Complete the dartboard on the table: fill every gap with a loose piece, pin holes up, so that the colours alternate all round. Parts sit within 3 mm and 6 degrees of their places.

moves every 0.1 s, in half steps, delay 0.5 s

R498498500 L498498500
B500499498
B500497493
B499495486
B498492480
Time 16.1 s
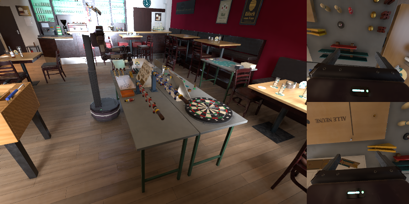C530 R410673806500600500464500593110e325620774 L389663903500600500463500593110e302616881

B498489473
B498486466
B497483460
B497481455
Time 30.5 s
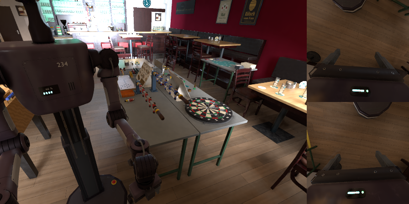C530 R419673281500600500577500564110e360620354 L506663331500600500577500564110e456616407

B550502569
B552501571
B552501573
B553502573
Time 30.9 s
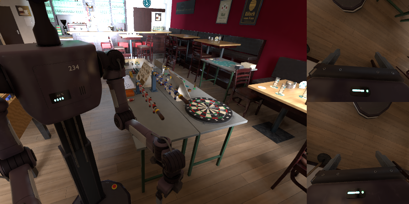C530 R451673274500600500566500575110e384620335 L528663338500600500566500575110e468616405

B553502574
B553502574
B553502574
B553502572
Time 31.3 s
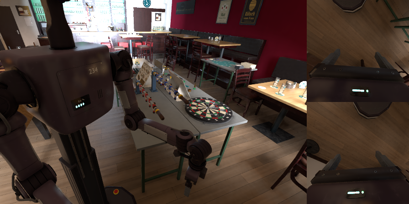C530 R494673274500600500548500588110e415620318 L555663352500600500548500588110e482616405

B552502572
B550502570
B549501568
B547501565
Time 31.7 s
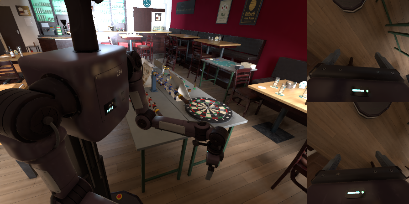C530 R538673284500600500526500596110e450620309 L579663374500600500526500596110e496616409

B545501563
B543501560
B541501556
B538500552
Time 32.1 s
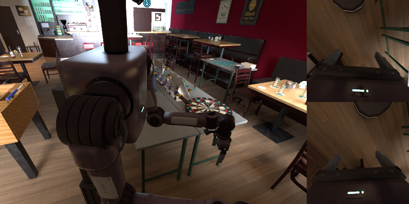C530 R576673302500600500505500600110e485620308 L597663399500600500505500600110e508616415

B535500548
B532500545
B528500540
B524500534
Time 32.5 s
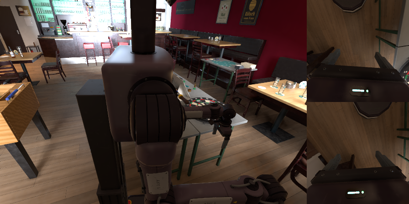C530 R605673324500600500486500599110e515620313 L608663423500600500486500599110e518616422

B521500529
B518500524
B514500519
B510500513
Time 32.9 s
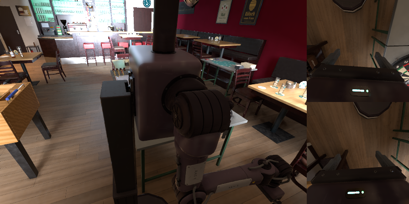C530 R626673346500600500472500596110e536620320 L613663444500600500471500596110e524616429

B505500508
B502500503
B502499500
B505499500
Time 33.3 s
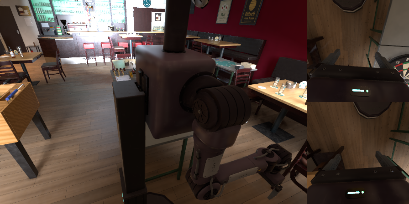C530 R633673356500600500465500594110e547620325 L614663453500600500465500594110e527616433

B508499501
B512499502
B515499502
B518498503
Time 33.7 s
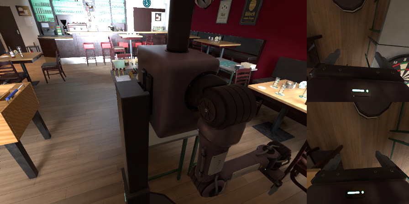C530 R635672358500600500464500593110e549620326 L615663455500600500464500593110e527617434

B521498503
B524498503
B526498503
B529497504
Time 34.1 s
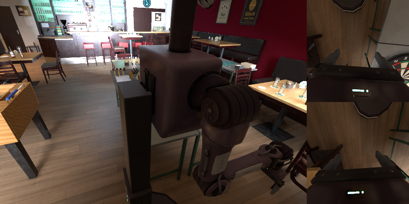C530 R640673360500600500464500593110e555620328 L619663457500600500464500593110e532616435

B532497505
B534496505
B536496505
B539496506
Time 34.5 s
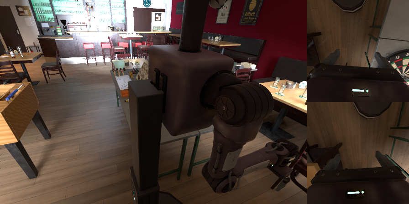C530 R651673364500600500463500593110e565620331 L629663462500600500463500593110e541616438

B541496506
B543496506
B545496506
B547496507
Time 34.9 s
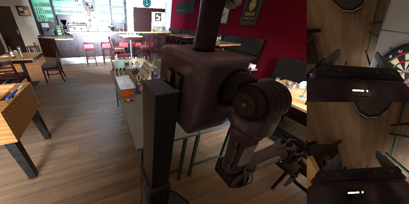C530 R664673370500600500461500592110e580620336 L641663467500600500461500592110e555616443

B548496507
B549495507
B551495507
B552495507
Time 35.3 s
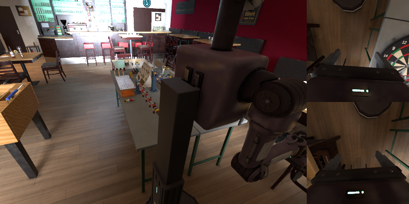C530 R683673378500600500460500592110e599620343 L658663474500600500460500592110e572616449

B552495507
B553495507
B554495508
B554495508
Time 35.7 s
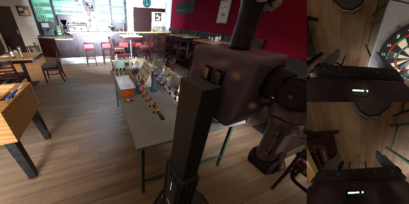C530 R704673388500600500458500591110e621620351 L677663484500600500458500591110e591616456

B554495508
B554495507
B554495507
B554495508
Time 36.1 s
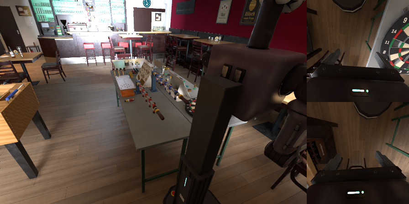C530 R729673400500600500455500589110e644620360 L699663495500600500455500589110e612616464

B553495508
B552495507
B551495507
B549495507
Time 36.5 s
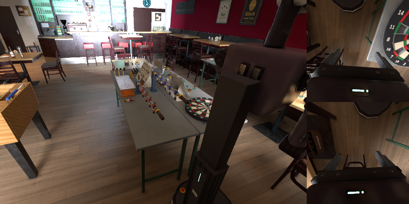C530 R748673410500600500454500589110e667620369 L717663505500600500454500589110e633616473

B548496507
B547496507
B546496506
B543496506
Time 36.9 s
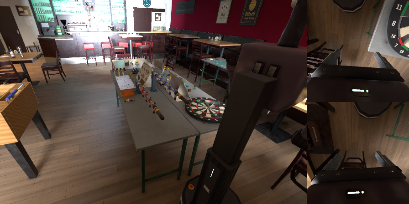C530 R770673422500600500452500587110e690620379 L736663516500600500452500587110e653616483

B541496506
B539496506
B538496505
B535497505
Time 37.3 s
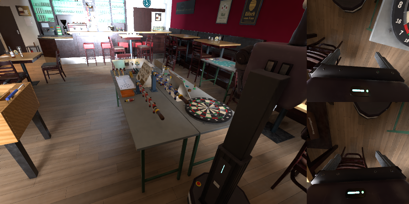C530 R789673434500600500450500586110e709620389 L753663527500600500450500586110e670616491

B532497505
B530497504
B527497503
B524498503
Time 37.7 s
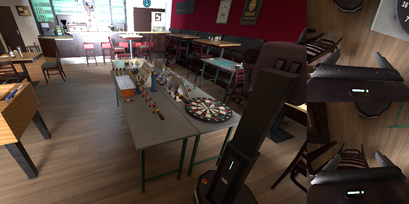C530 R807673444500600500448500585110e726620397 L769663537500600500448500585110e685616499

B521498503
B518498503
B515498502
B512499502
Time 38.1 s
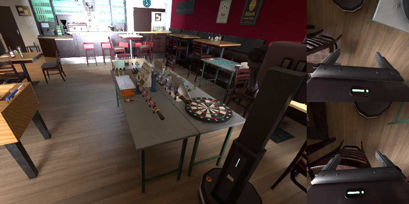C530 R817673451500600500447500585110e739620404 L779663543500600500447500585110e697616505

B509499501
B506500501
B503500501
hold
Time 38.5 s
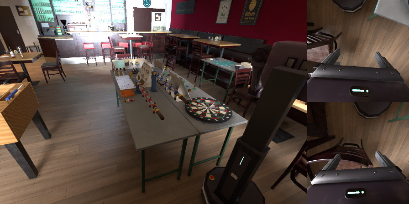C530 R825673456500600500446500584110e746620408 L786663547500600500446500584110e704616508

hold
hold
hold
hold
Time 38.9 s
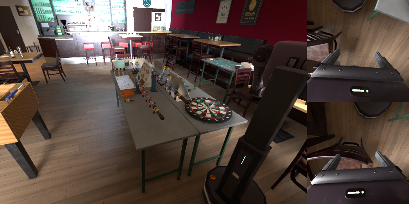C530 R827673457500600500446500584110e749620409 L787663549500600500446500584110e706616510

B501500501
B504499507
B511496517
B518494528
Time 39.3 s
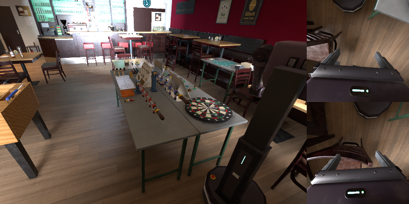C530 R826673457500600500446500584110e749620409 L787663549500600500446500584110e706616510

B525492539
B530491548
B535490556
B540489562
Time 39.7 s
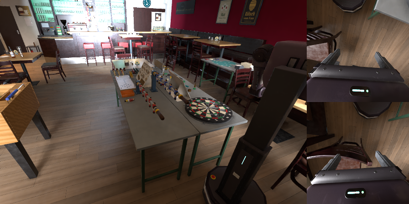C530 R828672462500600500443500582110e752620411 L786663552500600500443500582110e707616511

B544488569
B546487573
B548487577
B549487578
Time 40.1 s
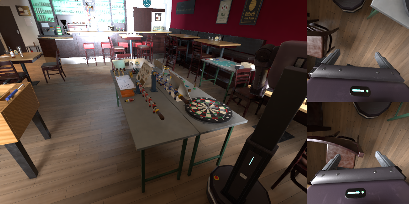C530 R838673483500600500433500574110e769620423 L784663567499600500433500574110e710616515

B549487578
B548487576
B546487573
B543488568
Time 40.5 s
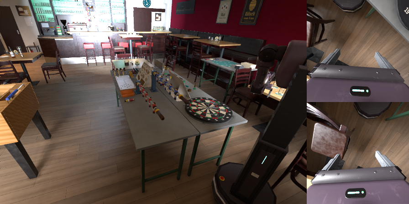C530 R845673519500600500418500558110e792620446 L774663589500600500418500557110e714616523

B539489562
B535490555
B530491547
B524493538
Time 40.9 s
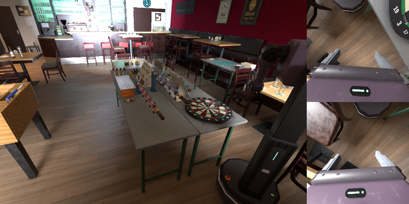C530 R844673564500600500406500534110e810620475 L757663613500600500406500534110e716616531

B517495528
B510496518
hold
hold
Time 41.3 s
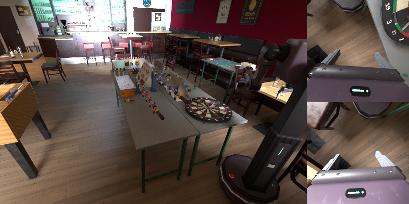C530 R837673590500600500402500519110e818620499 L744663625500600500402500519110e716617538

hold
hold
hold
hold
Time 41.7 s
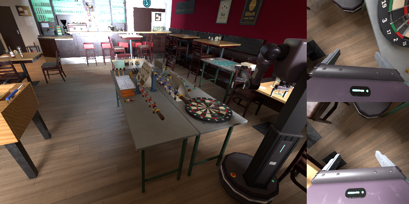C530 R834673597500600500401500514110e820620507 L739663627500600500401500514110e716617540

hold
hold
hold
hold
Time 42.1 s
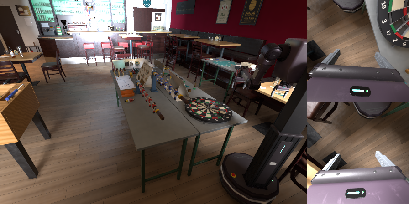C530 R834673596500600500401500515110e820620507 L740663627500600500401500514110e716616540

hold
B501499501
B503498502
B506497504
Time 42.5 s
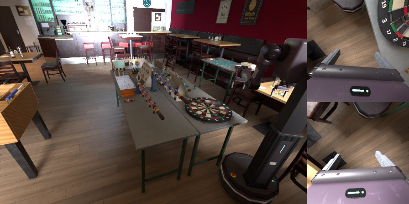C530 R834673597500600500401500514110e820620507 L740663627500600500401500514110e716616540

B508496506
B510494508
B512493509
B514492511
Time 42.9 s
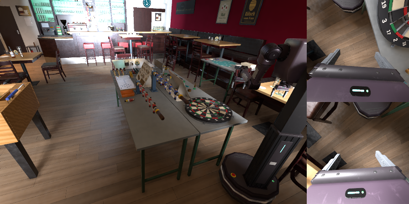C530 R834673597500600500401500514110e820620508 L739663627500600500401500514110e716616541

B516490513
B518489514
B521488515
B523487517
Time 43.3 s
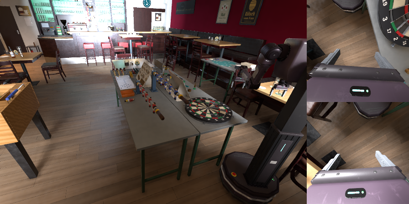C530 R835673604500600500401500512110e823620513 L739663631500600500401500512110e718616544

B525485519
B526485521
B528484522
B530482524
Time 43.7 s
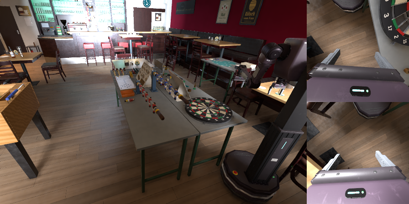C530 R836673615500600500400500507110e828620523 L739663638500600500400500507110e721616549

B533481525
B535481526
B536480527
B537478529
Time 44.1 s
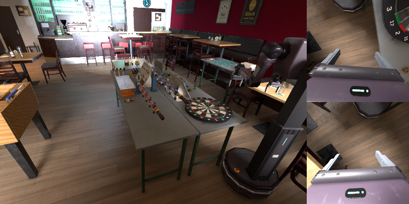C530 R837673628500600500400500501110e834620538 L739663646500600500400500501110e726616557

B539477530
B541477531
B543476532
B544475534
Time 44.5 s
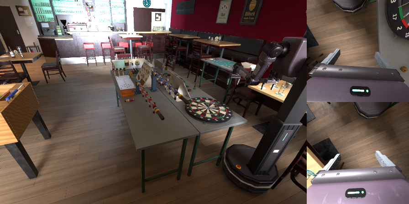C530 R836673651500600500400500492110e841620557 L736663659500600500400500492110e732616568

B545475535
B547474536
B548473536
B549473537
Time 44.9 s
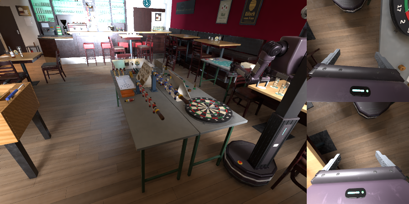C530 R833673674500600500402500483110e846620581 L733663673500600500402500483110e737616581

B550472538
B551472539
B552471540
B553471541
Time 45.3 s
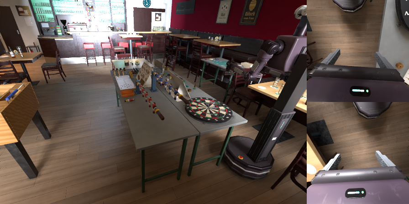C530 R826673700500600500404500472110e850620609 L727663688500600500404500472110e741616597

B554470541
B555470541
B555469542
B555469542
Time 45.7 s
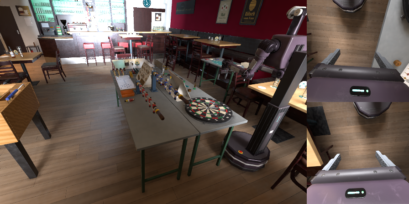C530 R817673724500600500408500462110e851620640 L720663701500600500408500462110e744616615

B556469542
B557469543
B557469543
B556469543
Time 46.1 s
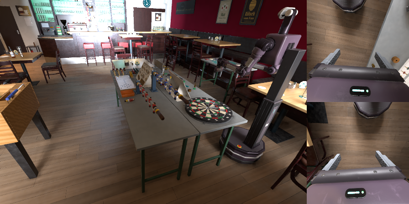C530 R803673752500600500413500450110e847620673 L710663717500600500413500450110e745616634

B556469543
B557469543
B557469543
B556469543
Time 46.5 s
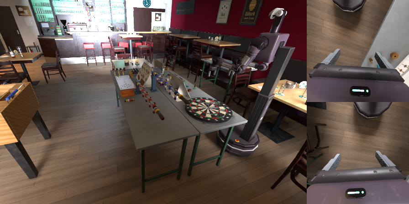C530 R785673779500600500421500439110e839620706 L697663731500600500421500439110e743616654

B555469542
B555469542
B555470542
B555470542
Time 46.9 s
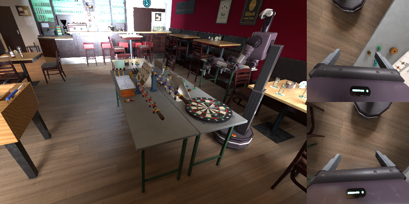C530 R763673802500600500429500429110e827620737 L683663744500600500429500429110e738616673

B554470541
B553471540
B552471539
B551471539
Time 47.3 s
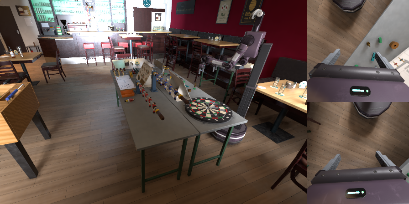C530 R739673823500600500439500420110e811620767 L667663755500600500439500420110e731616691

B550472538
B549473537
B548473537
B547474536
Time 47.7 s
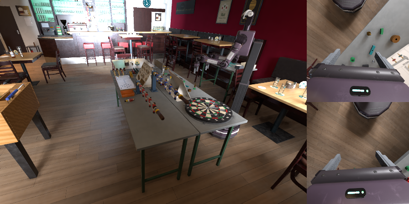C530 R714673840500600500450500414110e792620793 L650663763500600500450500414110e722616708

B545475535
B544476533
B542476532
B541477531
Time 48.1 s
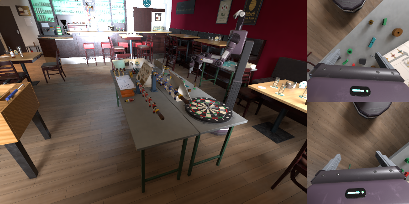C530 R689673852500600500460500408110e772620814 L635663768500600500460500408110e712616722

B539477530
B538478529
B536480528
B534481526
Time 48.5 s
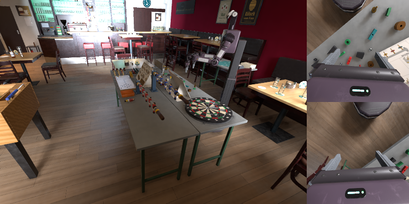C530 R665673860500600500470500405110e751620832 L620663772500600500470500405110e702616734

B532481524
B530482523
B529484522
B527485521
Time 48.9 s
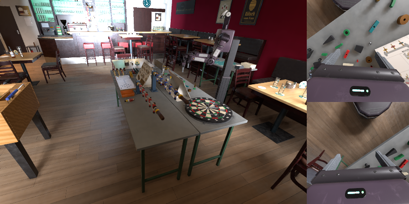C530 R644673866500600500479500402110e732620845 L607663773500600500479500402110e692616743

B524486519
B522487517
B521488516
B519489514
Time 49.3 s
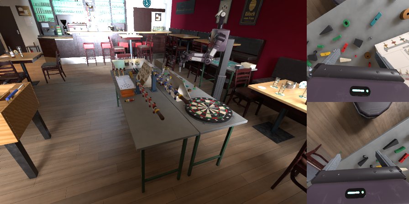C530 R626673869500600500486500401110e716620854 L596663774500600500486500401110e683616750

B516490512
B514492511
B512493510
B509494508
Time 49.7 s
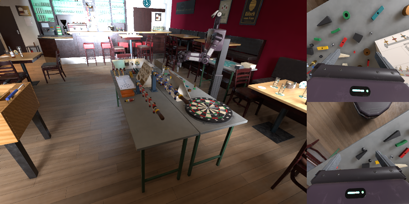C530 R612673870500600500492500400110e704620861 L588663774500600500492500400110e677616755

B507496506
B505497504
B503498502
hold
